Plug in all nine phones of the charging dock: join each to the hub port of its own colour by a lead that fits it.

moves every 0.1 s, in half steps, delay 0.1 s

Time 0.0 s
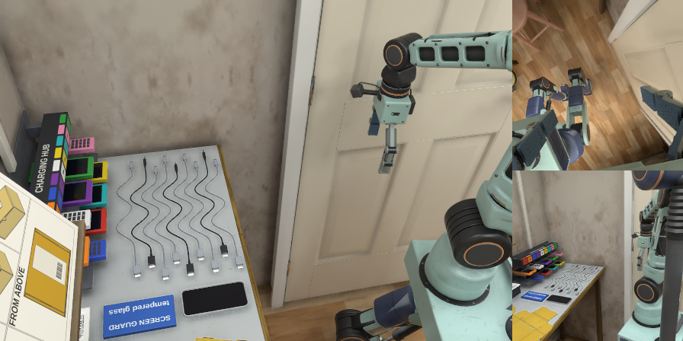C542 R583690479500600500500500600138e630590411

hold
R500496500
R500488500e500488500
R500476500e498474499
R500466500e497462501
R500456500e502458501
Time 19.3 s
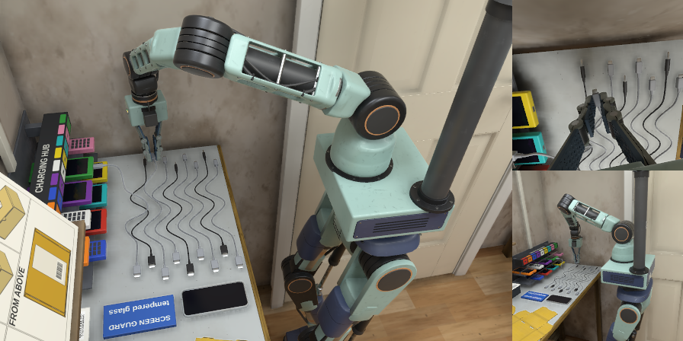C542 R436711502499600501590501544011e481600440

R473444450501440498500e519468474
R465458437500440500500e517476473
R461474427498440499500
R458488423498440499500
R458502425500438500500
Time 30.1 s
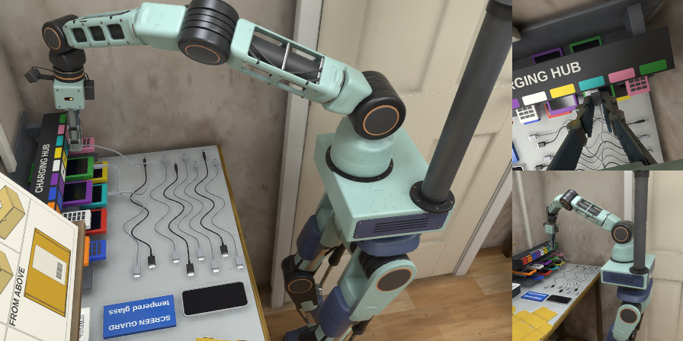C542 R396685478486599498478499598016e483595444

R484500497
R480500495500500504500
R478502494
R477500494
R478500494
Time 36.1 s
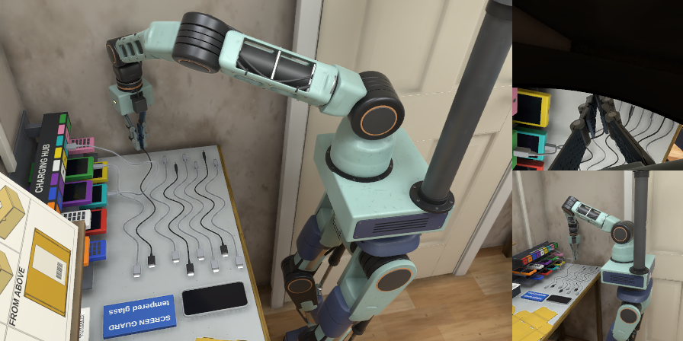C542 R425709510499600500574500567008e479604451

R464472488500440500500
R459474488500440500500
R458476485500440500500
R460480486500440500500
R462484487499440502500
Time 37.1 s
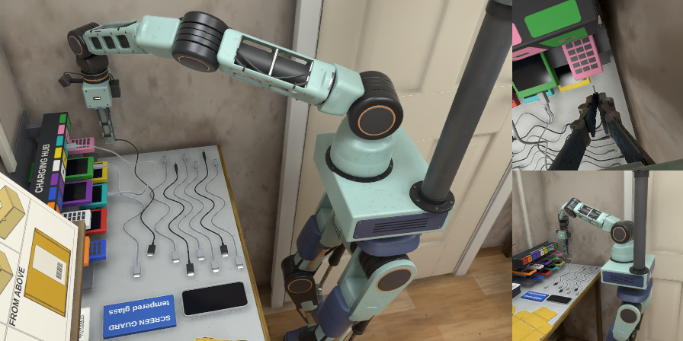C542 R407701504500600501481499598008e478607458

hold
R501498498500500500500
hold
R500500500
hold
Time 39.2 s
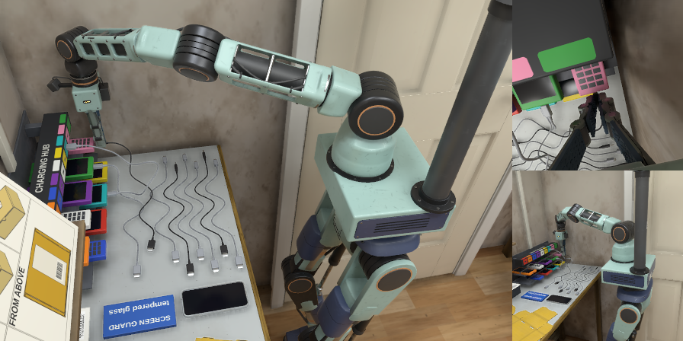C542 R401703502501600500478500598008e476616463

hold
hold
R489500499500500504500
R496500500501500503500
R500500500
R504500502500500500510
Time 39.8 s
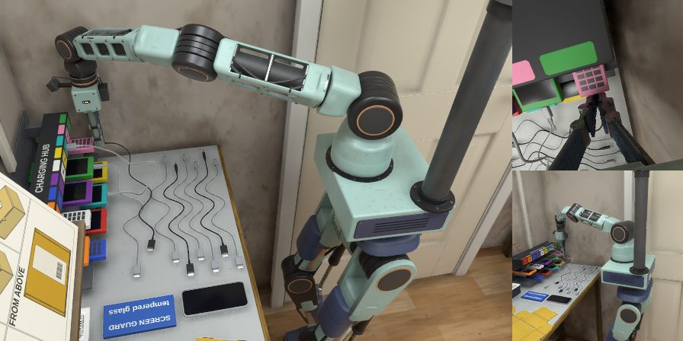C542 R401703502500600500478500598008e476615462

hold
hold
hold
R501496498
R506482501500502500500
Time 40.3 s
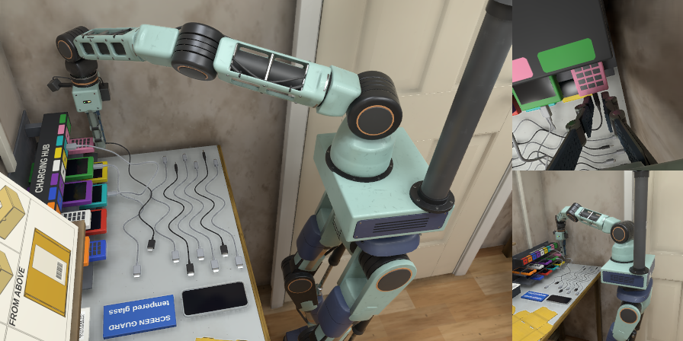C542 R401703503500600500478500598018e476614462

R513466501500508500500
R529472505502526501500
R546488506500544500513
R555500506500552500500e511460463
R558502507500556500500e511466463
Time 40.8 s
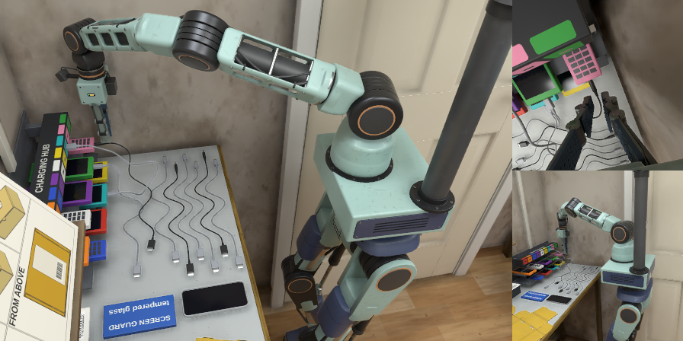C542 R407698503500600500497500600018e478605457

R558502507501558498500
R556502508501558498500
R556508508500558500500
R555512506500558500500
R552516507499556497500
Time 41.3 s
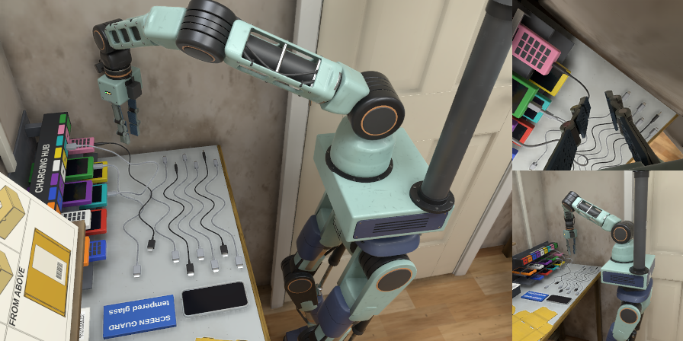C542 R423699506499600501549500587031e482597449

R550522506499556497500e500502480
R548530507501558498500e497508479
R544536505500558500500e494512484
R537538506500554500500
R529538505500548500500
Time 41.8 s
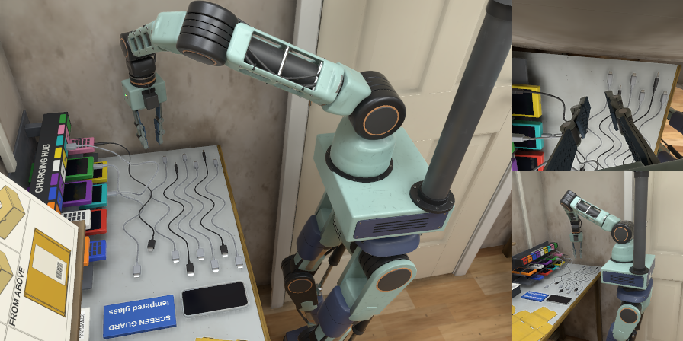C542 R436706508500600500587500549031e482596444

R517532501501538498500
R508524502501526498500
R502512501500512500500
hold
R500500500500500500500
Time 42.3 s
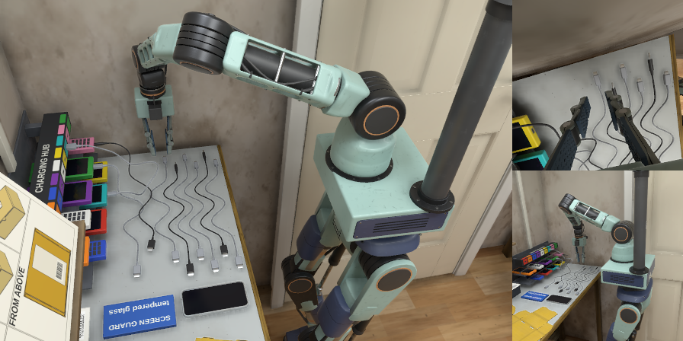C542 R440713509500600501598500520031e480600444

hold
R499502502500500500489
R500516509
R501530516500498500500
R502546523500496500500
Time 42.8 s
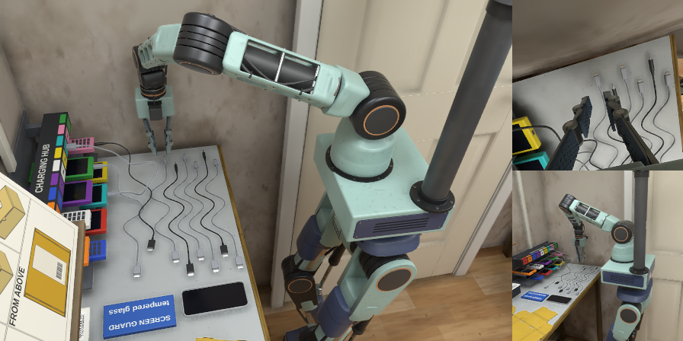C542 R440714509500600501598500519020e480601444

R503552526500496500500
R503548517
R499536506500500500496e492526507
R499518502e496514498
R500508500502500501483e497508496
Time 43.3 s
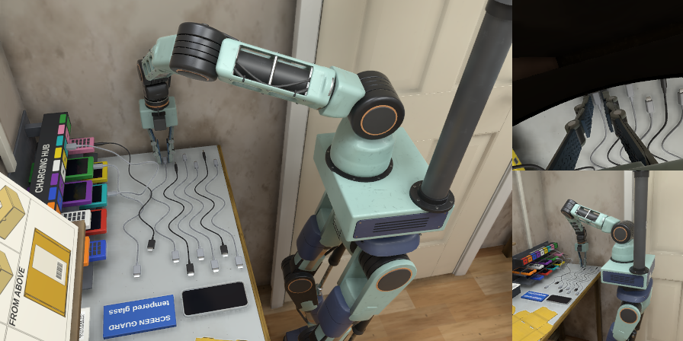C542 R441726514500600500598500522018e477609450

hold
R502504501500500500500
hold
hold
hold
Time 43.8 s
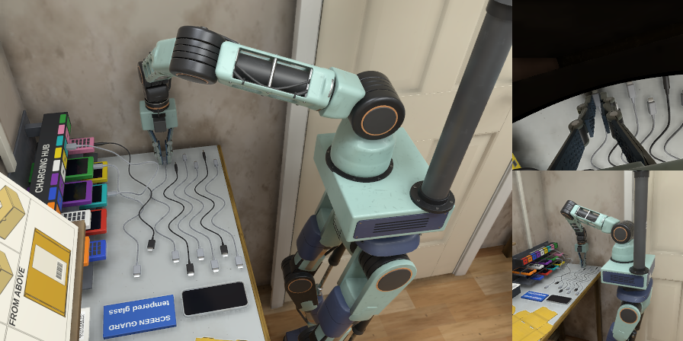C542 R441727514500600501598500522011e477609450

R502480501500496500500
R502458501500490500500
R500448500500472500500
R501454498500454500500
R499458497498444499500
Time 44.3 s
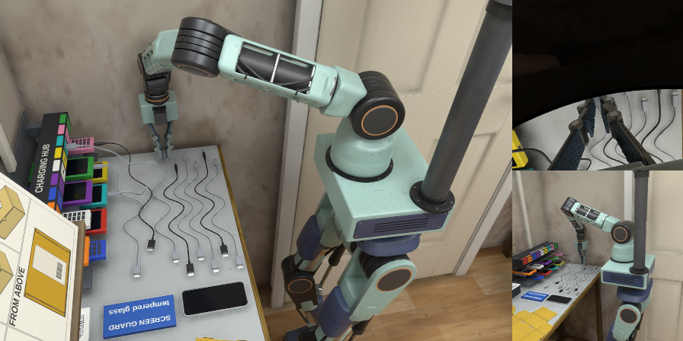C542 R441720514499600501595500531011e478604449

R499460497499440497500e513470501
R495464496501438498500e512474499
R489468490500438500500e513474500
R484472486500438500500e513476501
R482474483500440500500e511478501
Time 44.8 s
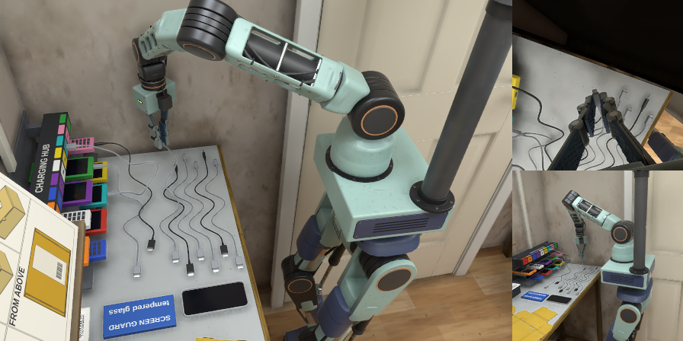C542 R440710513500600501563500577011e482595450

R473472477500438500500e510480498
R463470470498440499500e507486494
R441466457500450500500
R421470443500458500500
R416502439500460500500
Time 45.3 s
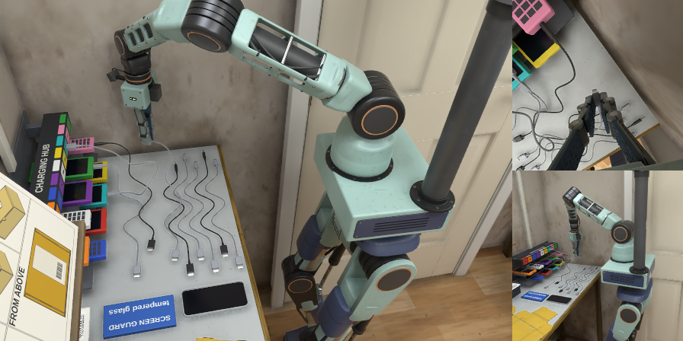C542 R431701505500600500514500599011e484591449

R424540449500462500500
R453574469499468502500
R479586488499474502500e479554508
R485570495499484502500
R479542497499494502500
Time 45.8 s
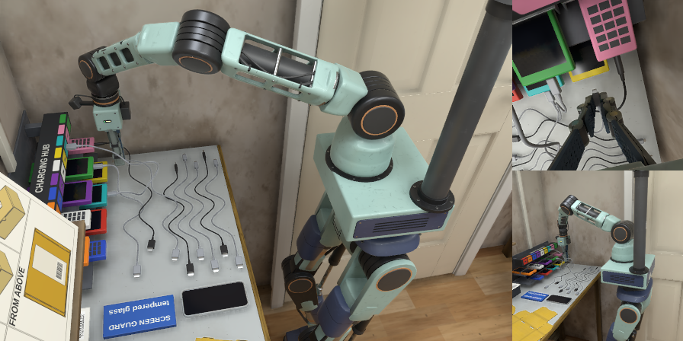C542 R415713494501600501481500598011e479604449

R486516498
hold
R500500500
hold
hold
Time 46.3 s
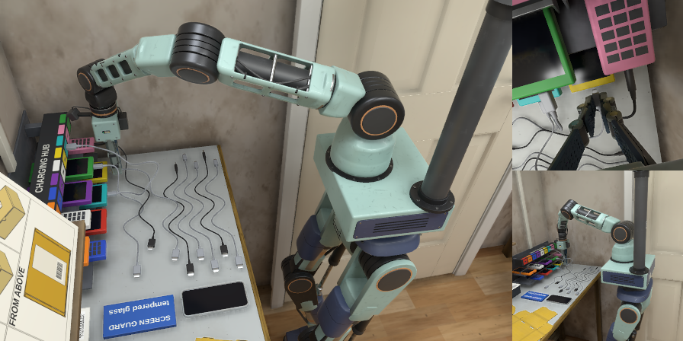C542 R412718493500600500479500598011e477609450

R498500499
R494500499500498500500
R490500498
R488500497501500503500
R488500497
R484500497
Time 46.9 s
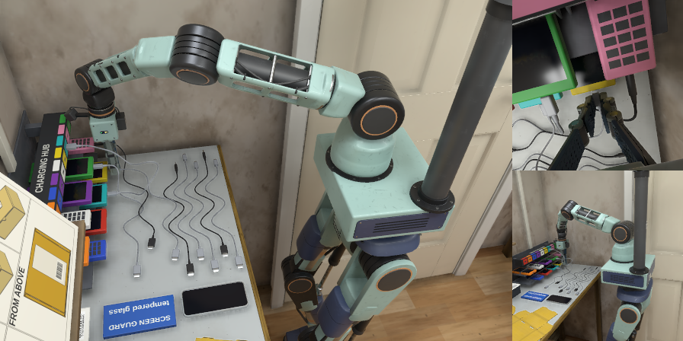C542 R411718493500600501478499598011e477610450

R480500495498500504500
R476500495
R474500494499500506500
R472500494
hold
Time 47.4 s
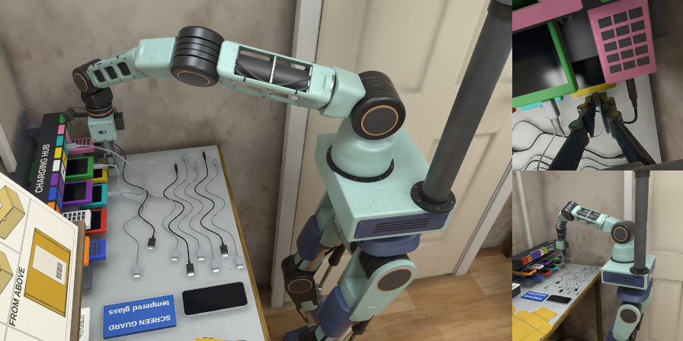C542 R409718493500600500478500598011e476611451

hold
R488500497501500503500
R496500498
R500500500500500500500
R504500500500500500510
R504500500500500500509
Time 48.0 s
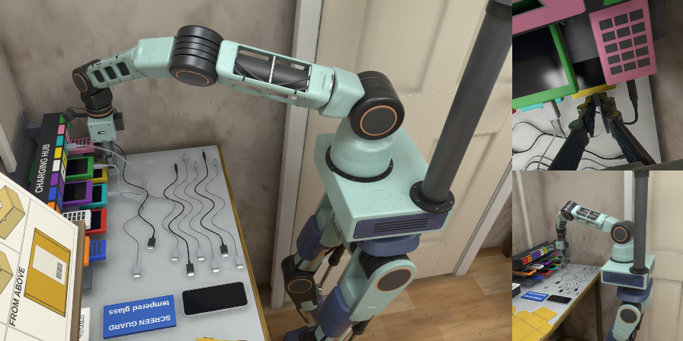C542 R409718493500600501478499598011e476611451

hold
hold
R500498500
R500480500
R500458500
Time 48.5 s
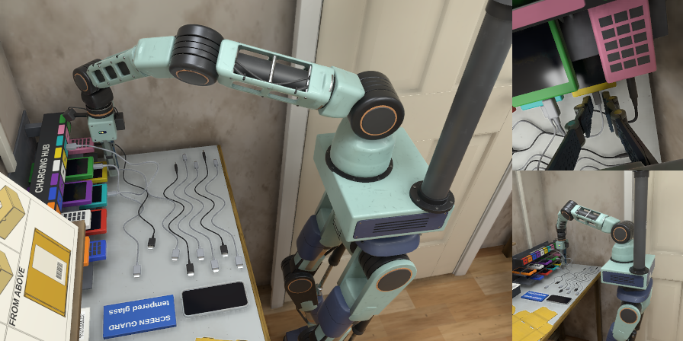C542 R410718493500600501478499598020e477610450

R500440500
R502434501e512466492
R502432501e513468491
R502432501e513468495
R500430500e514468498
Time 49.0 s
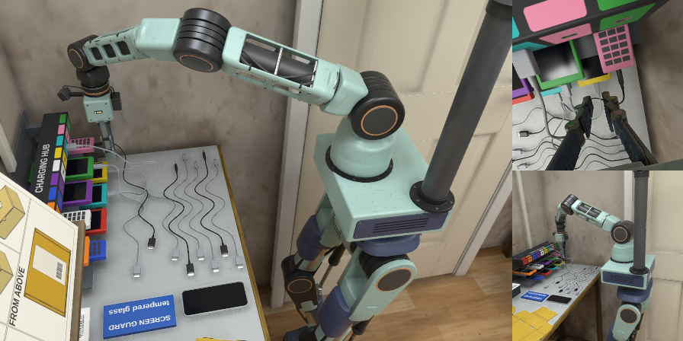C542 R410701493500600501478499598020e480602449

R500430500e514470498
R502432501e513472500
R503434495500496500500e515470496
R513448471499482502500
R526466439498466504515
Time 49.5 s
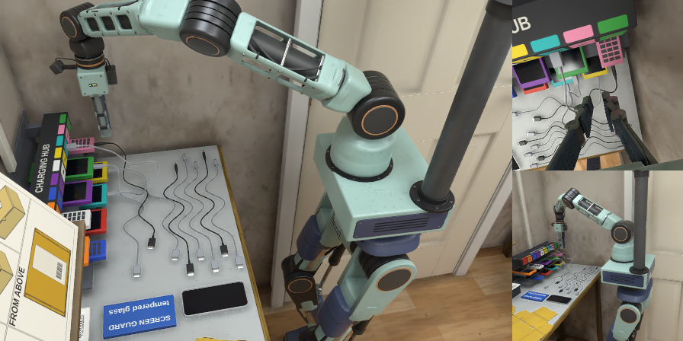C542 R411683492499600501476499597020e484593448

R536484413498454504500
R540496400497444505500
R543502394496440505500e552444454
R544504397496440505500
R539516401496442503500
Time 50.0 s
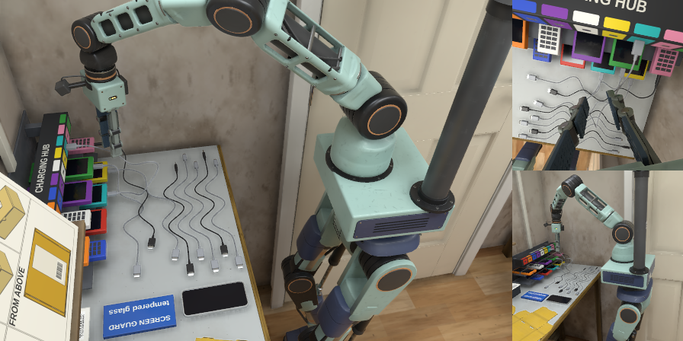C542 R422680467495600496434499575035e496576437

R536532409495442502500
R533556414493440501500
R532572422492442503500
R527578427492442503500e486516496
R528580425493442501500
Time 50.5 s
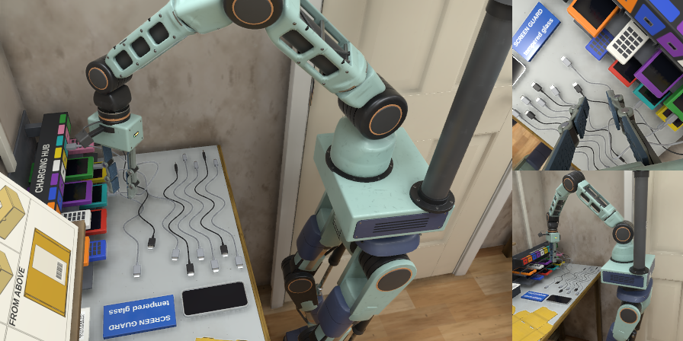C542 R431693444496599489404499529035e502571433

R527578427494444499500
R524568434494448499500
R519554449496460500500
R513536467496474500500
R508518482497486501500
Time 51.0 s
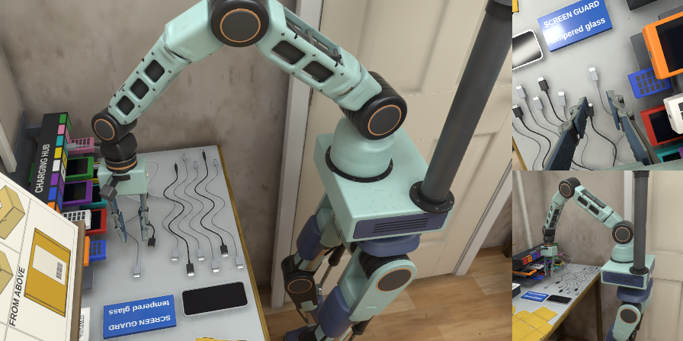C542 R438711427503599484401500484035e496578432

hold
hold
hold
R501516489500502500489
R499532478
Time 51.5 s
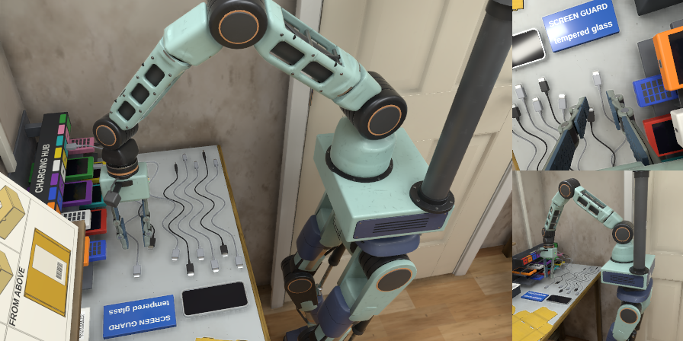C542 R438713426503599483402499480035e495579432

R498546466500502500500
R499550464500504500500
R500546476
R501536489502502501497e486524487
R500520500e493514492
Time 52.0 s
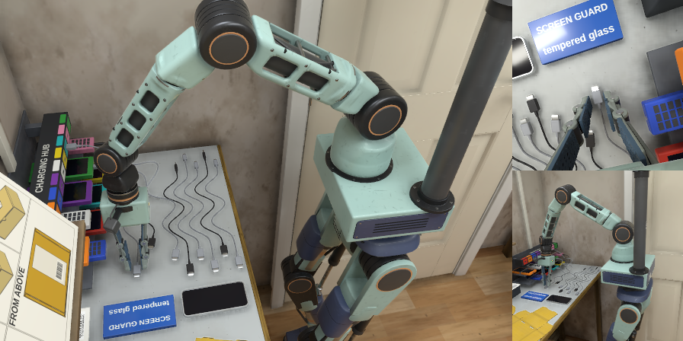C542 R439725419503599483402500483023e491586428

R500508500500500500479e497506496
hold
R500502500
hold
hold
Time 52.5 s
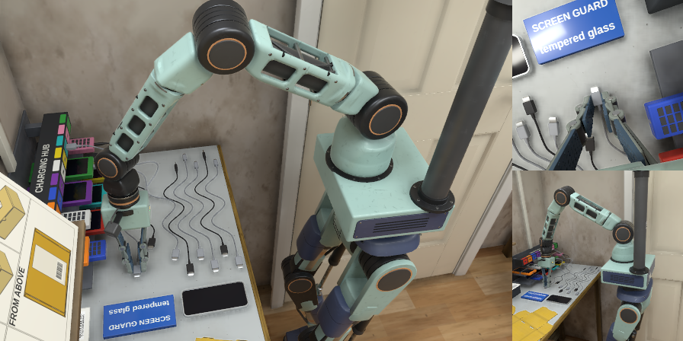C542 R439726419503599484402500483016e490588427

hold
R499482502
R497458507500504500500
R487436529500516500500
R476426551500530500500
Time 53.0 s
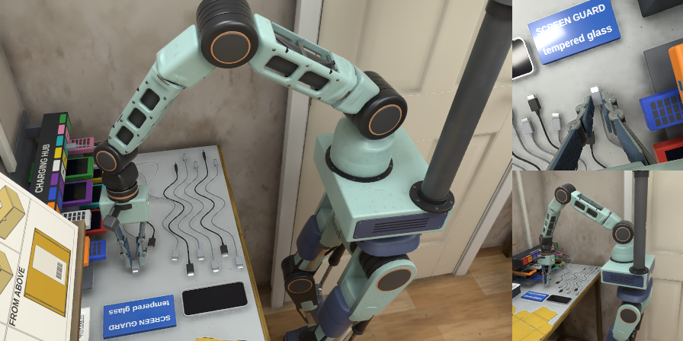C542 R438721420502599484401500485016e492586428

R468422569500540500500
R465422574500546500500e521470516
R464422574500546500500e518474513
R463420575500546500500e515478516
R462418577500546500500
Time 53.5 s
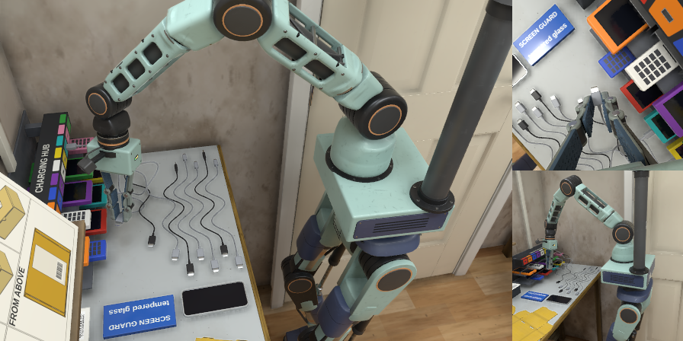C542 R429699438495599484403499525016e498576433

R465424576500544500500
R460432581501546498500
R457442588501548498500
R453466593500548500500
R449486600501548503500e465534528
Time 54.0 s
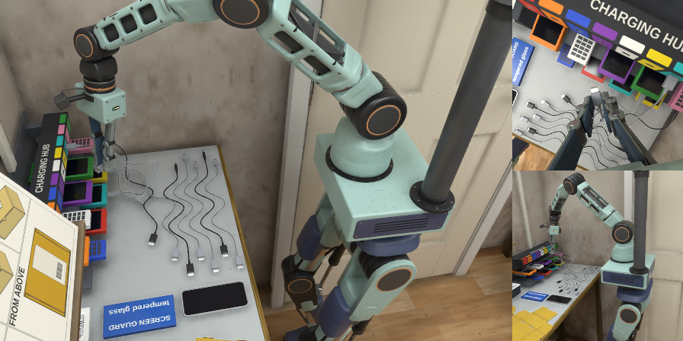C542 R418681460489599487423500563016e498574439

R447498603501546503500e459544532
R448500602500546500500
R448502602500546500500
R448504602501546503500
R453510591501542503500
